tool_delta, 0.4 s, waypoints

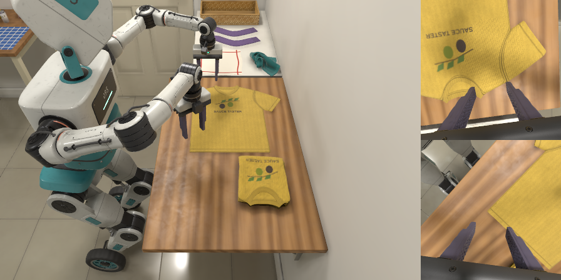R -65 822 806, 0 100 0, 82 0 58, 67. L -14 868 1207, 0 100 0, -100 0 0, 67. Base. Camera 956, 0 74 68, 100 0 0

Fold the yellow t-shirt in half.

R495521527499500528490 L500500509500500500490
